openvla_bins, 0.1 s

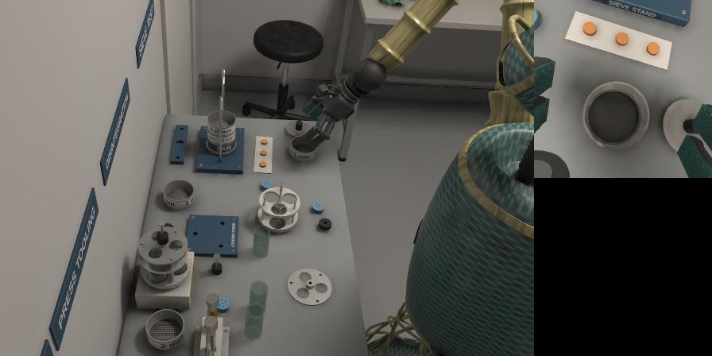R 116 -140 1590, -64 55 53, 3 -68 74, 112. Camera 1868, 7 -73 -68

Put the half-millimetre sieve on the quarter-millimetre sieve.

128 128 129 128 128 128 255
